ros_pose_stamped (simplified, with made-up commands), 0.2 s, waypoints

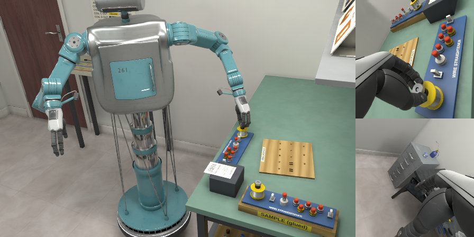R 492 -283 1081, 0 0 -100, 100 0 0, 96, tips 15 -12 123, 21 106 124, 4 106 125. L 222 503 903, 0 0 -100, -97 -25 0, 16, tips 16 -32 124, 24 -62 126, 6 -63 125. Base. Camera 1627 84 1778, -87 6 -49, 11 99 -7
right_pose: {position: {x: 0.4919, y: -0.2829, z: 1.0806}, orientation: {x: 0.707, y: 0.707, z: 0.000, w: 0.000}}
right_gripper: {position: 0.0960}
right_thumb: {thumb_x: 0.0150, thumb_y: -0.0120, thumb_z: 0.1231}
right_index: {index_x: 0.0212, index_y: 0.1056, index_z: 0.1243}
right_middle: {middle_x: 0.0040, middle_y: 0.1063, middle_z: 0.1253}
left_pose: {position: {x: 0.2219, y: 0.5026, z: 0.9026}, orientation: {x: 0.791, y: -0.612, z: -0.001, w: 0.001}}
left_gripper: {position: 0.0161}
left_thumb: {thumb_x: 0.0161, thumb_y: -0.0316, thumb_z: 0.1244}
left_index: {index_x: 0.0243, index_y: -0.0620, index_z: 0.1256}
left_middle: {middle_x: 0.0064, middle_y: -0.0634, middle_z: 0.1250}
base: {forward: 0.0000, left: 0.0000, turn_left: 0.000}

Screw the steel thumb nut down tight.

right_pose: {position: {x: 0.4917, y: -0.2828, z: 1.0807}, orientation: {x: 0.707, y: 0.707, z: 0.000, w: 0.000}}
left_pose: {position: {x: 0.2220, y: 0.5039, z: 0.9035}, orientation: {x: 0.812, y: -0.584, z: -0.001, w: 0.001}}
left_gripper: {position: 0.0144}
left_thumb: {thumb_x: 0.0161, thumb_y: -0.0315, thumb_z: 0.1244}
left_middle: {middle_x: 0.0064, middle_y: -0.0639, middle_z: 0.1255}
base: {forward: 0.0000, left: 0.0001, turn_left: 0.000}
